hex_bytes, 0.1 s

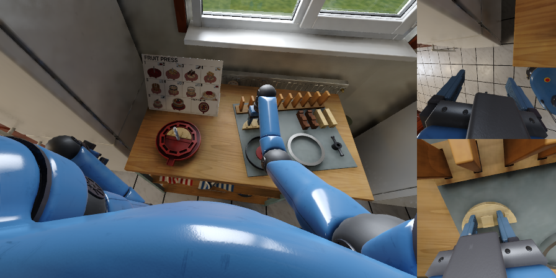R 254 749 509, 1 100 0, 100 -1 9, 46. L -476 618 252, -30 92 27, 87 38 -32, 94. Base. Camera 785, 0 88 48, 100 0 0

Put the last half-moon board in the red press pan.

800800800800800800F08800800800800800800000800800800
